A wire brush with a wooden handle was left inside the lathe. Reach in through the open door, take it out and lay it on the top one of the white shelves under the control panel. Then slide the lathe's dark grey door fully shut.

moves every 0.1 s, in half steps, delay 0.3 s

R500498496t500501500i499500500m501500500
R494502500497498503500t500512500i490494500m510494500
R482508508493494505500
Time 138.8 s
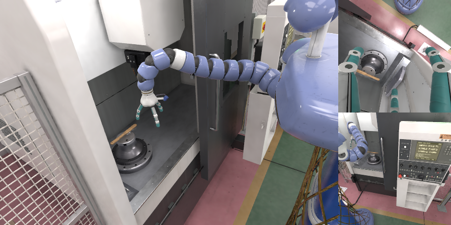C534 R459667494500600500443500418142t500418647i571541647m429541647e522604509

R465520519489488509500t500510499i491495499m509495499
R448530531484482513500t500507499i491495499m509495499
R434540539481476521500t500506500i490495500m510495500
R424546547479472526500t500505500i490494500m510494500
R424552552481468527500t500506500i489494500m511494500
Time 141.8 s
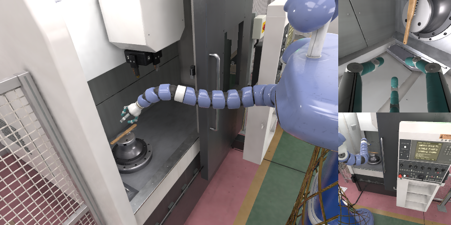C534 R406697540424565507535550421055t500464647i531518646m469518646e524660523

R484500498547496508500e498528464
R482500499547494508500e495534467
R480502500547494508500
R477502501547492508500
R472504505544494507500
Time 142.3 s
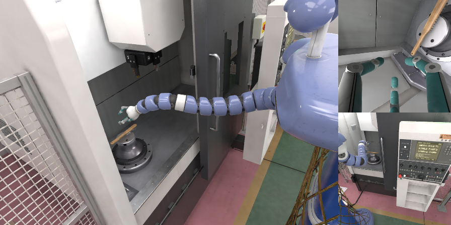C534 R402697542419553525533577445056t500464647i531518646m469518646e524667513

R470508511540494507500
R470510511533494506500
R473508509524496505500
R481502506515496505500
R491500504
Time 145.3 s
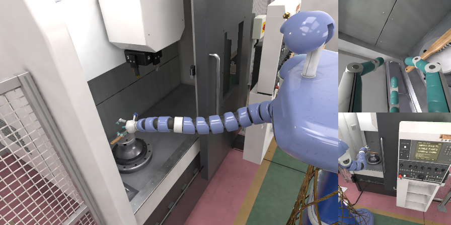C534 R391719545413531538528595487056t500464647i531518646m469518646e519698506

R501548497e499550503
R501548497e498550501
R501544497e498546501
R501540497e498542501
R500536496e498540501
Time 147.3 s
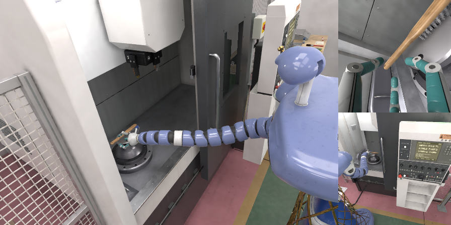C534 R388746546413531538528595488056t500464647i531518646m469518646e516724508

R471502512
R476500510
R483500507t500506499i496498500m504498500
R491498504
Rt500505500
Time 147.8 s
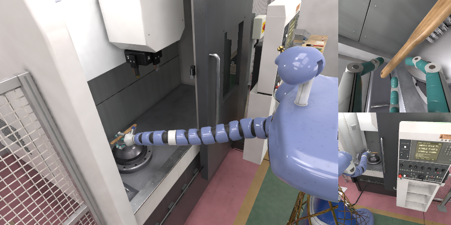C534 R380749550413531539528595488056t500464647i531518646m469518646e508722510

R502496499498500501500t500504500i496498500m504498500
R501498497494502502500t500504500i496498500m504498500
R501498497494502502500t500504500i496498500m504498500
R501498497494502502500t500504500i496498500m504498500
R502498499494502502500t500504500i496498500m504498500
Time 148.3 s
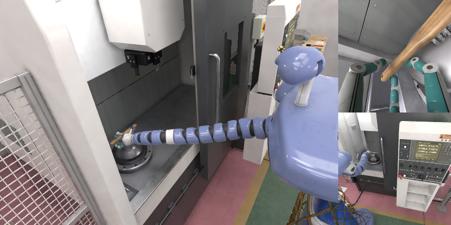C534 R378749551413531539528595487044t500471646i526515646m474515646e505719510

R504498498495502504500t500504500i496498500m504498500
R503498497495502504500t500504500i496498500m504498500
R503498497494502502500t500504500i496497500m504497500
R501498497494502502500t500504500i496497500m504497500
R501498497494502502500t500504500i496497500m504497500
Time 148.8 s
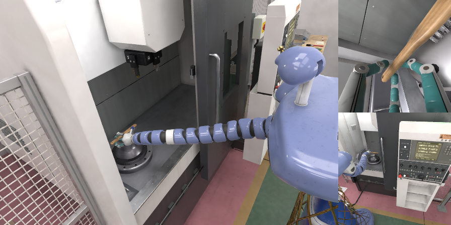C534 R378749551413531539525595482031t500478646i520512646m479513646e505720510

Rt500504500i496498500m504497500
Rt500499500i496497500m505497500
Ri501500500m505496500
Ri501500500m506496499
Rm506496499
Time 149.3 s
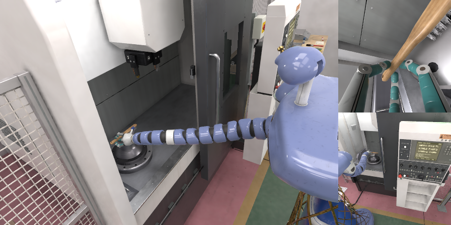C534 R378750551413531539524595478022t500482647i516510647m483510647e505720510

Rm506496499
Rm506496499
Rm506495499
Rm507495499
Rt500505498i494497497m507495496
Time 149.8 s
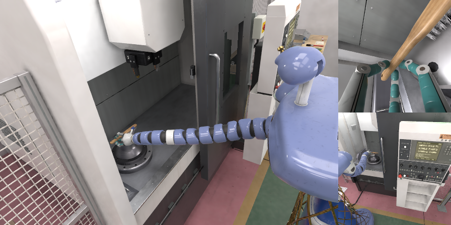C534 R378750551413531539524595478019t500479647i516509647m489508648e505720510

Rt500514494i484491491m517489488
Rt500522489i475486484m524484479
Rt500523487i478487484m524483478
Rt500523488m522483481
Rm521484482
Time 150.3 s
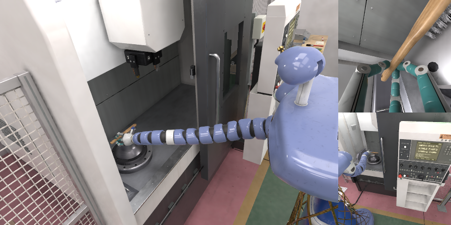C534 R378750551413531539524595478009t500481646i509506643m496506646e505720510

hold
R501490497i481488486e497492499
R501476497e497478499
R501458497e497460499
R503442497e498446501
R503434497e498438501
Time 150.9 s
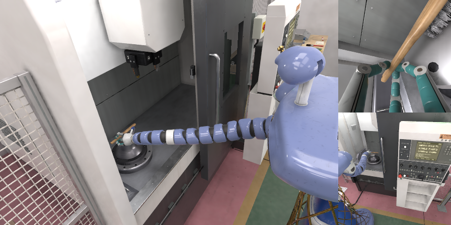C534 R378749551413531538524595478007t500482646i508505643m497505645e505720510

R501436497e496438502
R502440499e496440502
R502444499e496444502
R504444498e498444501
R503444497e496444500
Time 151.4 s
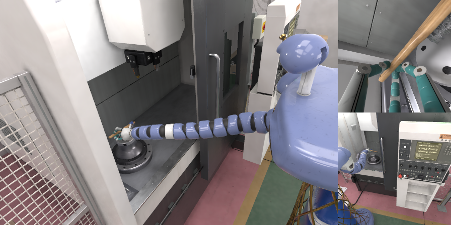C534 R378736551413531538523595478006t500481646i507506643m496505645e505709510

R501446497t500523487m521484482e496446500
R501456497e495454498
R501472497e495468498
hold
hold
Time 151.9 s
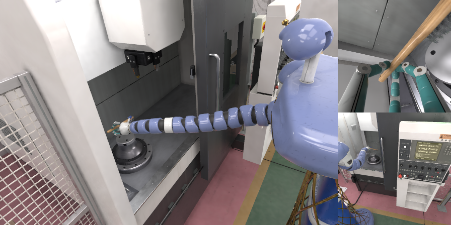C534 R378724551413531538523595478006t500481646i507506643m496505645e505697510

Ri482487485m520484483
hold
hold
R505498496
R511504491505498502500
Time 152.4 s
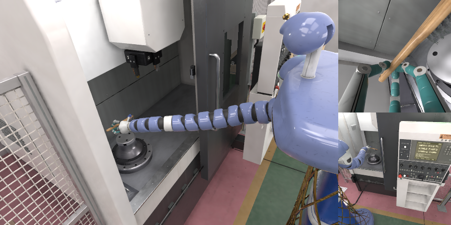C534 R378722551413531538523595478006t500481646i506506643m496505645e505693510

R521514489509498507500
R537522489513496510500
R548526491516498513500e552594478
R555524492517498515500e558592478
R561528490519498514500i482486485m520485484e562592472
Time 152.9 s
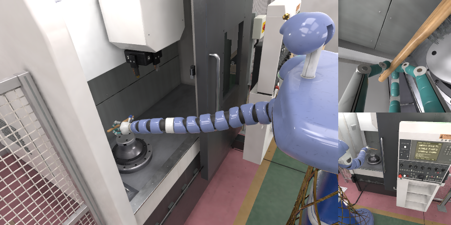C534 R380724550412528538522596481006t500481646i506506643m496505645e507697509

R564526486519496514500e563590469
R567532485521496513500e565590464
R571530487521498513500e563586460
R571532483520498511500e560586453
R575540481519498509500i484485486e560586451
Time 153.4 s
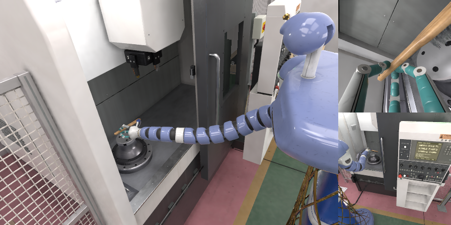C534 R393730548409515539513599493006t500481646i505506642m495504646e520716504

R576538479521498509500
R579542477523498508500
R586548477524500505500
R590548477523502503500e568584441
R596556475522502500500i486484486m522487484e574582438
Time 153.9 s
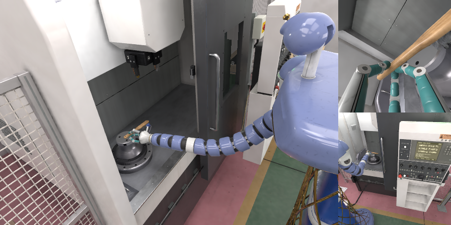C534 R408737545408503538506600507006t500481646i504506642m494504646e534733494

R599558473520502496500e578578439
R605562471518502492500e582574443
R612566472514498492500e593574452
R616566471512492493500
R622570470508486494500e616576481
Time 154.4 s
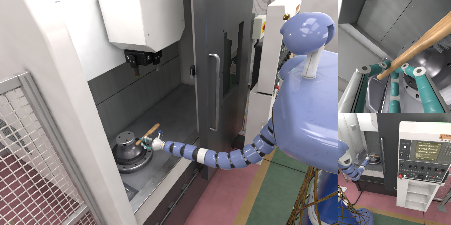C534 R428749541408497539506597522006t500481646i504507642m494504646e549748482

R627568472506480498500i486483486e624574495
R630568469502476499500
R630564469500474500500
R630566464500472500500e620550501
R630562464501472502500t499523487i487482486e612542498
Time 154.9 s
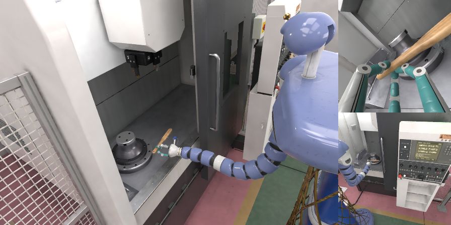C534 R455766536405500530509595529006t500481646i504507642m494504646e572763473

R631566462502474504500e605538492
R631566460500476504500e600534490
R630570458500478504500e597534487
R627568457500478504500e590530486
R627572457502482504500t499524487i487481486m522488484
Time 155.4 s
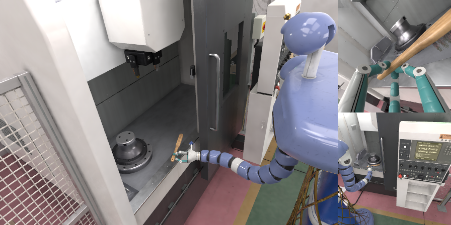C534 R484781529401500512504596529006t500481646i504506642m494504646e598774473

R627574457500484506500
R627574462500488504500
R626574464498490505500
R628574470497494503500e575520483
R631574475495498504500e573518482
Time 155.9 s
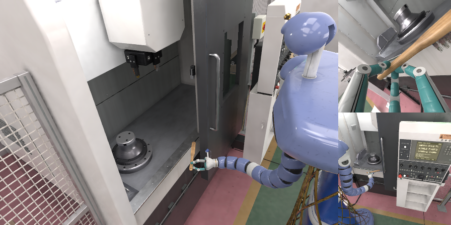C534 R510795521400498500498596529006t500481646i504506642m494504646e619781469

R634570483493502503500e574514484
R637564494492506501500t499524486i487480485m522489484e577512491
R638560507491510499500t499524486e576508496
R638554518491512499500t499524486e574506501
R640546528491514499500t499524487e573502504
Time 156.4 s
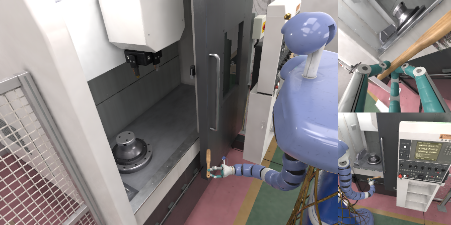C534 R542813516400494498494597525006t500481646i504506642m494504646e636785465

R642542533488518498500t499524487m522489485e571500505
R642532538488520498500t499524486
R641528540488524497500t499524486
R642522542488526497500t499524486i488479485
R642516542490526498500t499524486
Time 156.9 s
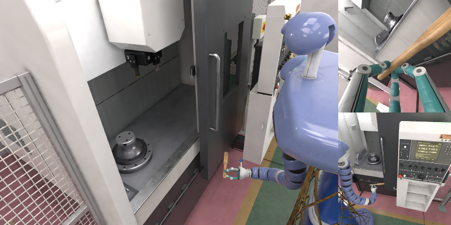C534 R573824522401495510497598517006t500481646i504506642m494504646e652786465

R643510541490526498500t498524486
R645504541490528496500t498524486
R645498539490528496500t498524486m522490485
R644492537490528496500t498524486
R644484537490528498500t498524486
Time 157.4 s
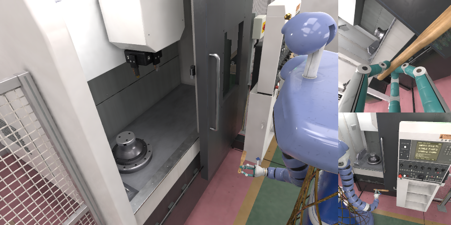C534 R605829533404499529502600508006t500481646i505506642m495504646e667784465

R643478541490526498500t498524486e549476499
R641470547492526497500t498524486e551474507
R638464555492524497500t498524486i488478484e552470515
R630456560492520497500t498524486m521490486
R623450570494518496500t498524486
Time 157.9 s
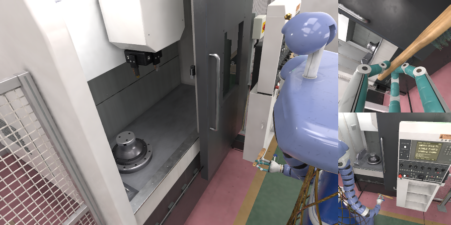C534 R636827543412505548505600499006t500481646i505506642m495504646e680778464

R615444577494514496500t498524486
R612438585496514495500t498524486
R605434588493512494500t498524486
R601432590495512493500t498524486
R594426595495510493500t498524486m521491486
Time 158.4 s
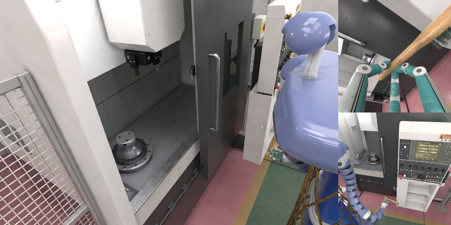C534 R665817559420510559507599492006t500481646i505506642m495504646e692771470

R591424598495510493500t498524486
R585422599495510493500t498524486
R582418602494510492500t498524486
R578416602494508492500t498524486
R572416604494508492500t498524486e537442588
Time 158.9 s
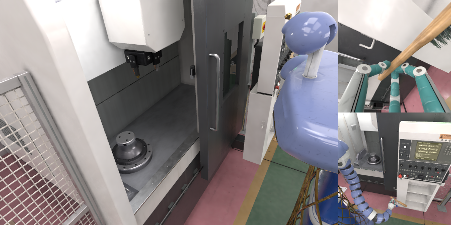C534 R686803580425517564510599486006t500481646i505506642m495504646e704760486

R567414606496510491500t498524486e532444586
R561416604496510491500t498524486m521491487e528444586
R556410607496510491500t498524486
R550412609496510491500t498524486m520491487
R540412611495510489500t498524486i487477484
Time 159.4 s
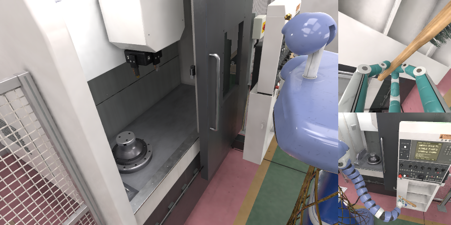C534 R703785604430524567515597481006t500481646i505506642m495504646e712747505

R531416609495508489500t498524486
R521426595496508491500t498524486
R510434585497508493500t498525486
R503450564t498525486
R500462546500504496500t498525485
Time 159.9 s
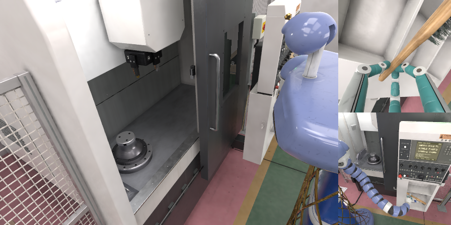C534 R713767628436531570520595476006t500481646i506505642m495504646e715731527

R500478526t498525485
R499490509t498524485i487477483
R498494501499502498500t498524485
Rt498524486
Rt498525486
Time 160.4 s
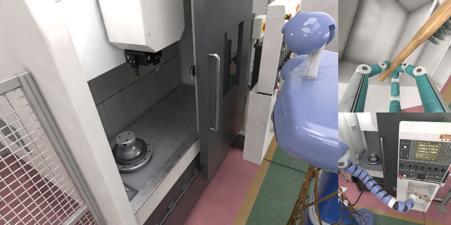C534 R714759640439533572522594475006t500481646i506505642m496505646e714721540

R497498499t498525486
R491498504502498499500t498525486m519492488
R481500510502496499500t498525486
R465504519502494499500t498525486
R453506527504492500500t498525486
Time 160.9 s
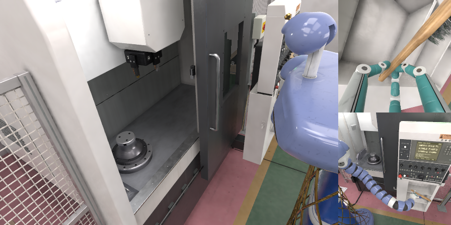C534 R714759640440534572522594474006t500481646i506505642m496505646e714721540

R440508534504488500500t498525486
R435510541504488500500t498525486
R430510545504486500500t498525486
R427510544504486500500t498525486
R430512540503486501500t498524487i490479486m524487480
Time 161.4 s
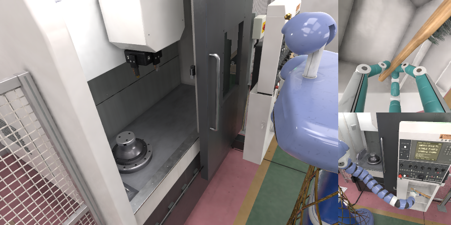C534 R705761646435532569523595477006t500481646i506505642m496505646e711723544

R431516538503488501500t498524487
R440518534503490501500t498524487
R453518528504492498500t498524487m523488482
R468522518t498524487
R484524509t498524487
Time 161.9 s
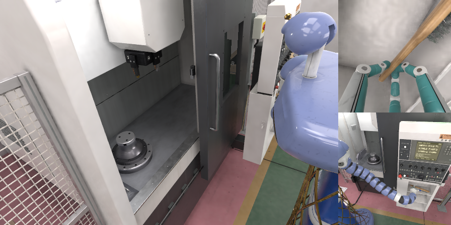C534 R689764655427529562523596482006t500481646i507505642m496504645e706723557

R490524502t498524486i486489490m523485480
R494518500500500500500t498520489i488491492m519488484
R496510500t499508497i495496497m508495495
R496500500500500500500t500499500i501499500m499500500
Rt500497500i503500500m498501500
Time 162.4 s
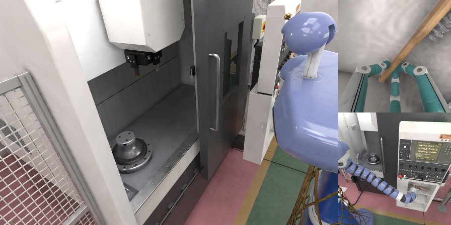C534 R683770659426529560524596483006t500481646i506506642m496504645e703724563

R498494496498502501500t500495500i505501500m497502500
Rt500485500i516507502m480510500
Rt500483500i521510503m479511500
Rt500492500i521510503m482509500
R497496499t500501500i517508502
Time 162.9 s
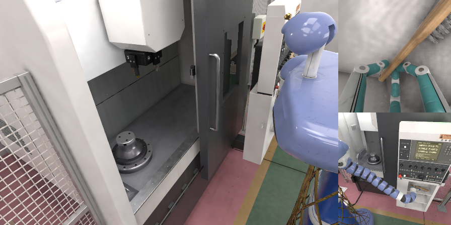C534 R683771659426529560523596483013t500477646i509507643m494506646e703724564

Ri505502501
Ri498499501
Rm499500500
Ri496498500
hold
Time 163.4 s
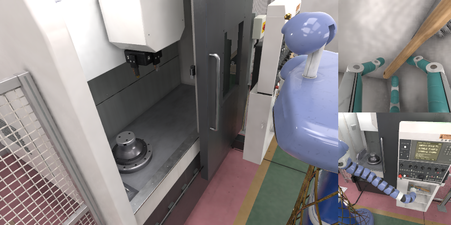C534 R683771659426529561523596482054t500466647i534519646m473517646e703724564

hold
hold
R498496496
R496496495
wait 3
R509498490
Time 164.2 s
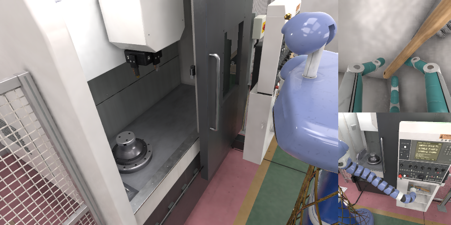C534 R683770659426529561523596482050t500467647i529516647m472517646e703724563

R518498481
R532498469
R542496461498502501500
R554494449498508501500e522500460
R562492441500514500500e516510441
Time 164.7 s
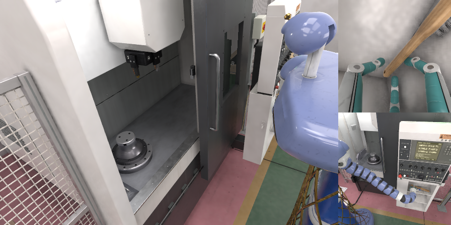C534 R684770658426529561523596482050t500467647i529516647m472517646e704724562

R559490440500518500500
R556488444501518502500
R546488455501516502500
R535490466500512500500
R520492481
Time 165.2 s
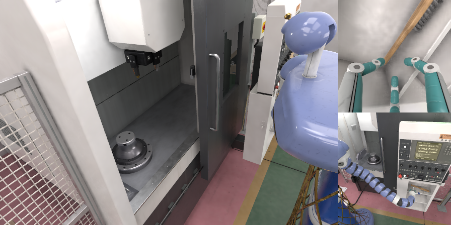C534 R695770649429529564522596480050t500467647i529516647m472517646e708726551

hold
R499498498503500501500
hold
R497498497
hold
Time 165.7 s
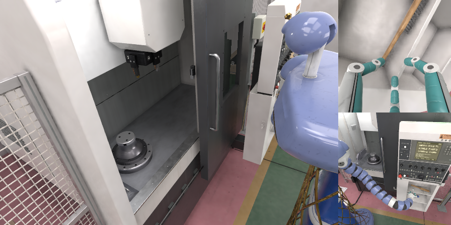C534 R704768642436530571520595478050t500467647i529516647m472517646e709728541

hold
R499500481497500503500t500494500i505503500m494503501
R499500461492500508500t500490500i509505500m491505501
R498502434488498512500m492504500
R493502412483496516500
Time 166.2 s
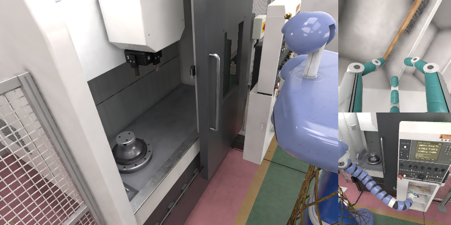C534 R704768642436529571520596479050t500467647i529516647m472517646e709729541

R487506397478494520500
R476506393477492523500
R465508391474492526500
R456506395472490527500
R444506398470488528500
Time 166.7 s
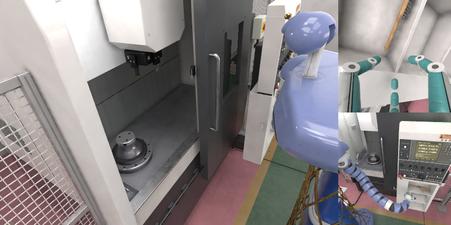C534 R703769629433530568512595471069t500457647i537521647m464521647e711731528

R436508399469488528500
R426506403467486529500
R419506406467486529500
R413504413467486529500
R407504420467486529500e489524453
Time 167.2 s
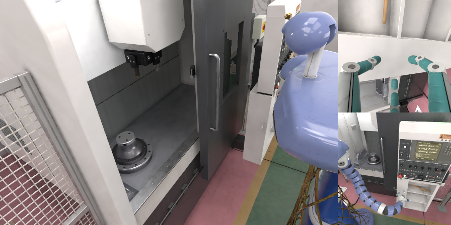C534 R692771604423530556496586449070t500457647i537521647m463521646e714734508

R405502425467486529500e484538457
R399500430467486529500e476544463
R397496435466486527500e472538470
R389494443466486527500
R388492450466486527500
